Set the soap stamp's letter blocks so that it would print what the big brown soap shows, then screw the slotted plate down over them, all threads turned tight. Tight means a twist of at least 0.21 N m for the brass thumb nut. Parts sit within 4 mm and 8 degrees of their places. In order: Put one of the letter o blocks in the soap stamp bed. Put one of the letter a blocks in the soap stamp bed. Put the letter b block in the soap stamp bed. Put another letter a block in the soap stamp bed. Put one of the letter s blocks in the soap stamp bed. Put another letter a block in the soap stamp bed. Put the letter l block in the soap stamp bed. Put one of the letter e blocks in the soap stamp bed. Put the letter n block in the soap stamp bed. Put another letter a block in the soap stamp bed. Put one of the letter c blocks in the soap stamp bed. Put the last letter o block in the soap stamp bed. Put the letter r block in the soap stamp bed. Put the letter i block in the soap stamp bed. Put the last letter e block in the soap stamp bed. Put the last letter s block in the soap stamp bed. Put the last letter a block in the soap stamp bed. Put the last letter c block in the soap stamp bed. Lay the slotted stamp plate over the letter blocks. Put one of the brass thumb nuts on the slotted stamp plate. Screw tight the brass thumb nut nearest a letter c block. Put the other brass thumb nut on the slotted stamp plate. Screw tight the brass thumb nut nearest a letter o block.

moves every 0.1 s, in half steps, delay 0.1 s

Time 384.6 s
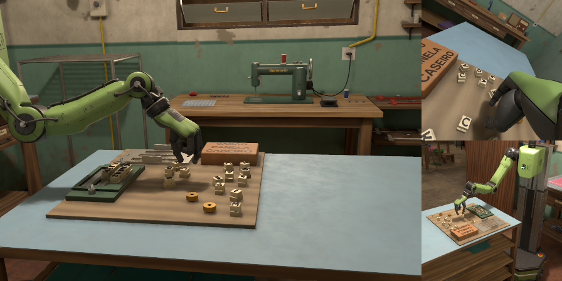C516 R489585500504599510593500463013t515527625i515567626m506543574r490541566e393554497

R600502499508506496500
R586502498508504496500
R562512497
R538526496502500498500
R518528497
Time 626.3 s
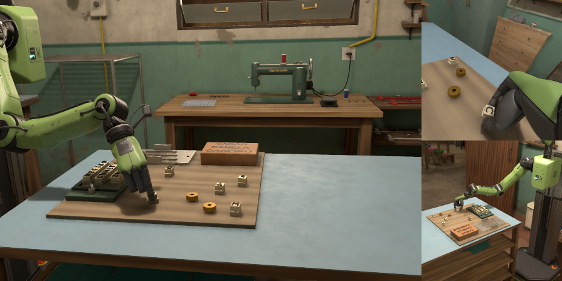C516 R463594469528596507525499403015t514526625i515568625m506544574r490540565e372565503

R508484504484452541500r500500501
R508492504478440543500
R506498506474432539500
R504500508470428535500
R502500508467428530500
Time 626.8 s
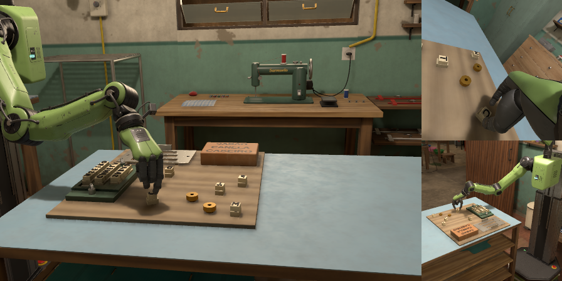C516 R463591469493599492569499427015t514526625i515568625m506544574r490540566e380562505

R502500508463428524500
R500502510459428520500
R498504510459434516500
R498502506472460509500
R500500502490486502500
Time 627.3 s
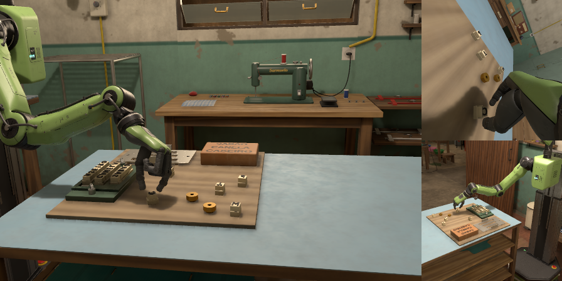C516 R463591469491587452598500481015t514526625i515568625m506544574r490540566e374567506

hold
R500500502
hold
R500500502498496500500
R498504502486482501500
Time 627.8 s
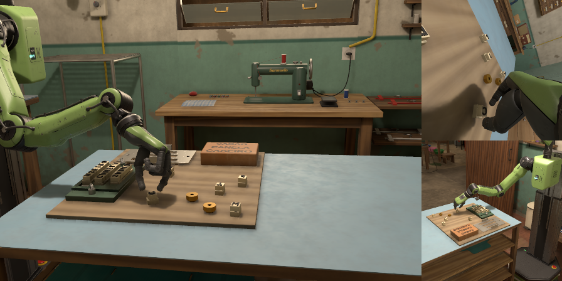C516 R463591470492587451599500484015t514526625i515568625m506544574r490540566e373567506

R498506504474466501500
R496510504466458502500
R496512502466460500500
R496520502476472499500
R498524502488486499500
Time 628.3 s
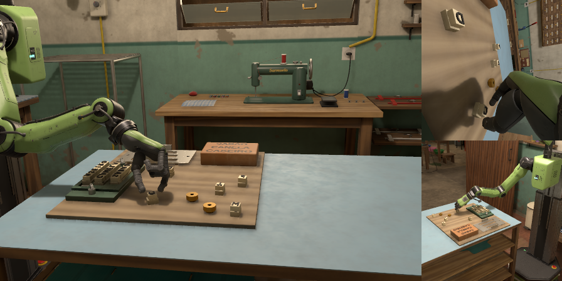C516 R463592469510572431599500514015t514526625i515568625m506544574r490540566e364571506

R500518502496494498500
hold
hold
R500500500
Rt501505500i500496500
Rt501506500
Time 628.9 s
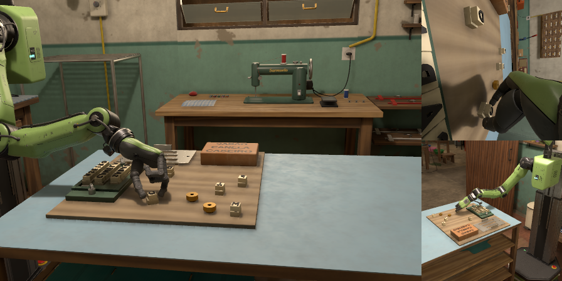C516 R463595470513569429598500519014t515527625i515567625m506544574r490540566e362572506

Ri500495500
Rt500505500i500495500
Rt500501500i500499500
Rt500503499i500498499m500500499r500500498
Rm500500498
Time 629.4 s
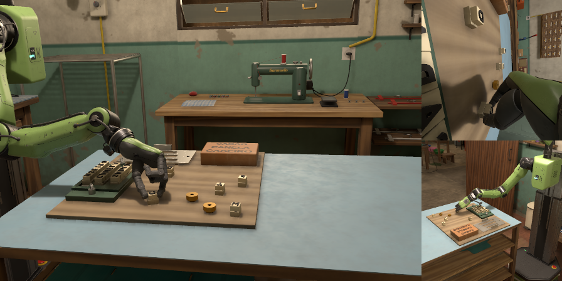C516 R463595470513569429598500519008t515531625i515564626m506544574r490540566e362572506

Rt500505499i500495499m500499497r500500497
hold
Rm500500498r500501498
hold
R500500500504504500500
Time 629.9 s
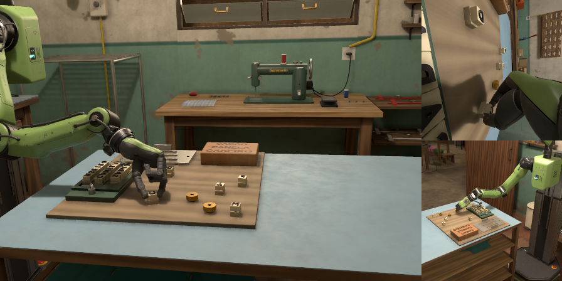C516 R463595470513569429598500519007t515532625i515563626m506544571r490541562e362572506

R504498498518520501500
R506498496534540504500
R506498494542550502500
R506498494542552498500
R504498494540554494500
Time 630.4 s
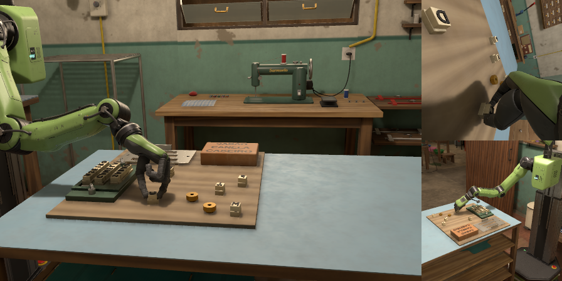C516 R464595469493587451599500485007t514532625i515563626m506544571r490541562e373567507

R502498494534552492500
R500500494522534493500
hold
hold
hold
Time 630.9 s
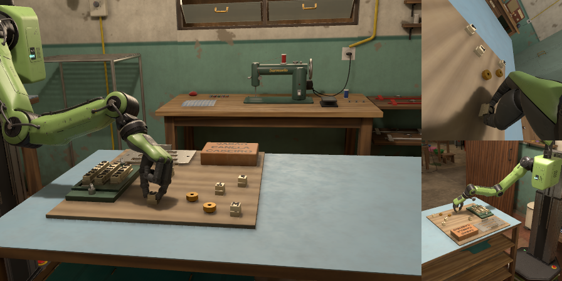C516 R464595469486594469592500460007t514532625i515563626m506544571r490541562e378564507

Rt501503499i500497499
Rt500501500i500499500
Rt500499500i500501500
Rt500498500i500502500
Rt500496500i500503500
Rt500495500i500504500
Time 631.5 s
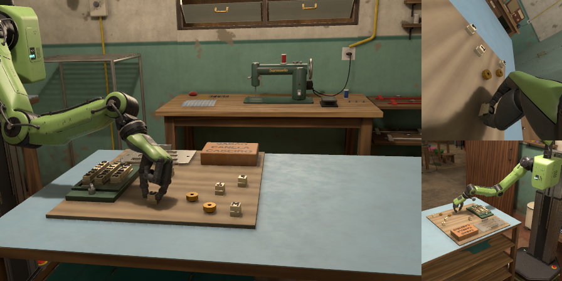C516 R464595469486594469592500461010t514530625i515565626m506544571r490541562e377565507

Ri500504500m500500502r500500502
Rt501498500i500501500r500499503
Rm500500502
Rm500500502
Rr500500501
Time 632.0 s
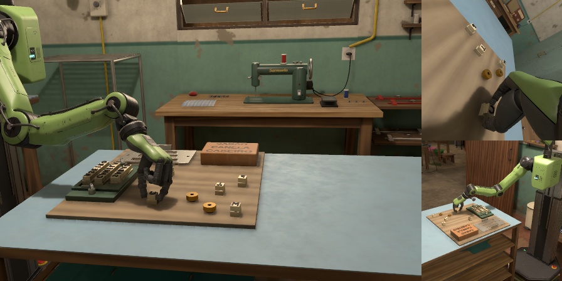C516 R464596469486594469592500461015t515526625i515568626m506544574r490540566e377565507

hold
R500498502
R500492502
R500486500498498500500
R500480500494492502500
R500480502490484504500
R498486504480472507500
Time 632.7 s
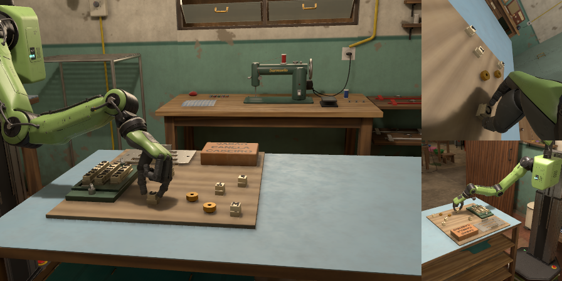C516 R464592469487593465593500464015t515526625i515568626m506544574r490540566e377564506

R496494506474462507500
R498498504482474505500
R500500502492490502500
R502500500498498500500
hold
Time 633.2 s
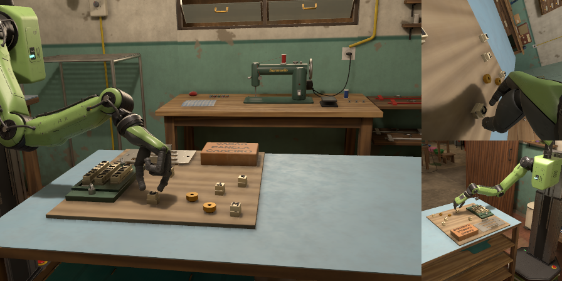C516 R464591469492586450599501484015t515526625i515568626m506544574r490540566e374566506

R500500500502502500500
R502506500508510498500
R504514500514518497500
R504520500510512498500
R502520500
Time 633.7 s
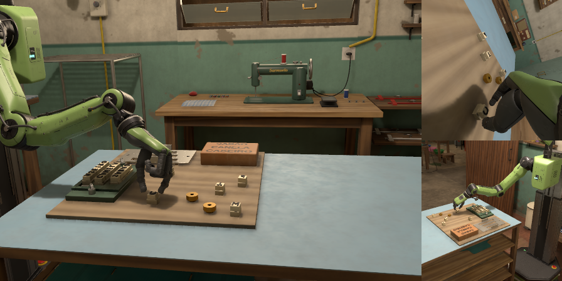C516 R464593469489590457597500476015t515526625i515568626m506544574r490540566e376566507

hold
R498504500500500500500
hold
hold
Rt500506500i500494500
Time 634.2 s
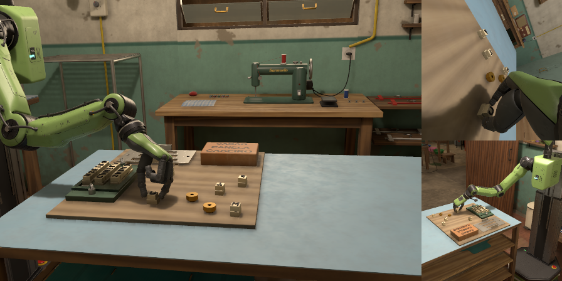C516 R464595469489590457597500476015t515526625i515568626m506544574r490540566e375566507

hold
Rt500506500i500493500
Rt500506500i501493500
Rt500504499i500495499
Rm500500498r500500498
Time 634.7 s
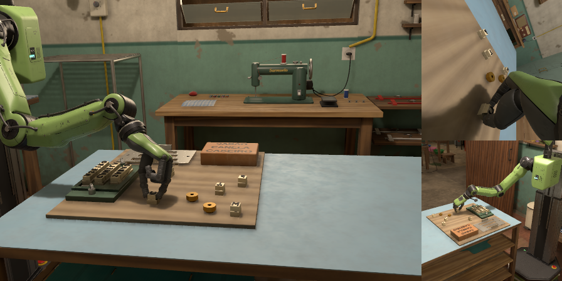C516 R464595469489590457597500476008t515531625i515562627m506544574r490540566e375566507

Rm500500497
Rr500500497
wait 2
R500494502
R500482502e500482500
R502464500e500464500
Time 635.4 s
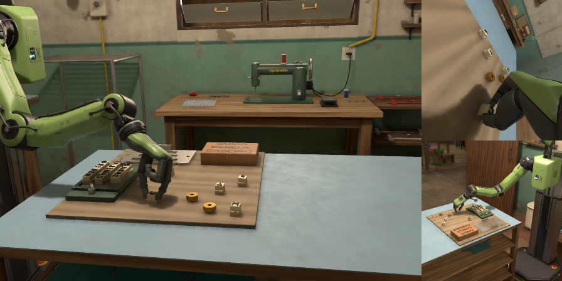C516 R464594469489590457597500476008t515530625i515562626m506544571r490540563e375565507

R500452500e502454500
R500452500e500456500
R500460500e500458500
R500474500e498468500
hold
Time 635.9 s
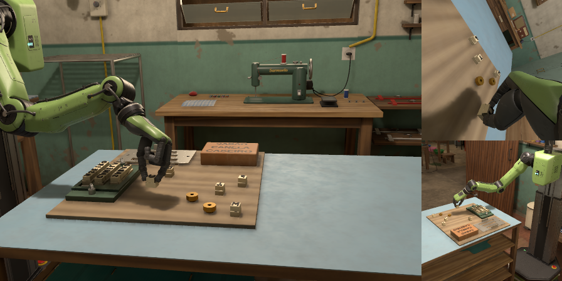C516 R464583469489590457597500476008t515530625i515562626m506544571r490540563e376554507

hold
hold
hold
hold
R480496509500502498500
